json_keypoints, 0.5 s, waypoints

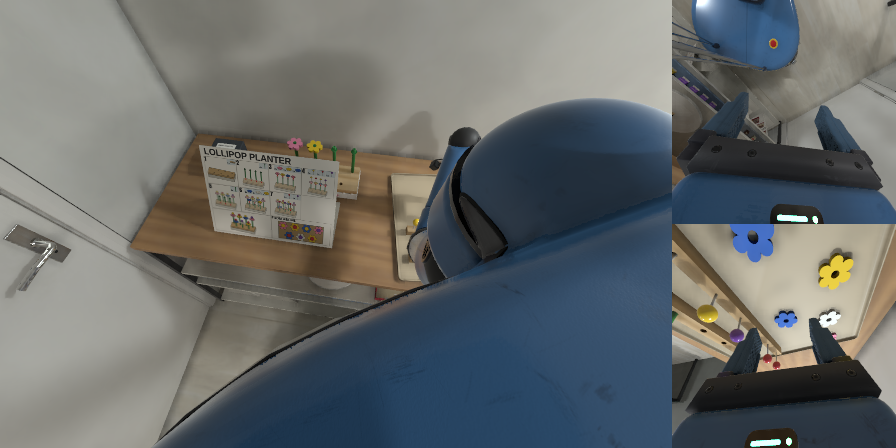R 263 -694 115, -30 -26 -92, 66 -75 0, 67. L 137 215 74, 0 0 -100, 0 100 0, 94. Base. Camera 84 -38 824, 41 -29 -87, -58 -82 0
{"right": {"points": [299.6, -662.6, 224.6, 234.3, -661.5, 114.8, 292.3, -726.9, 114.5]}, "left": {"points": [137.5, 215.0, 193.6, 137.5, 271.8, 73.5, 137.3, 157.8, 73.7]}, "base": [0.0, 0.0, 0.000]}

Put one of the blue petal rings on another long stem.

{"right": {"points": [241.3, -726.0, 162.5, 177.0, -709.2, 53.4, 215.5, -787.7, 53.7]}, "left": {"points": [137.7, 215.2, 193.7, 137.6, 272.0, 73.7, 137.4, 158.0, 73.8]}, "base": [0.0, -0.1, 0.000]}
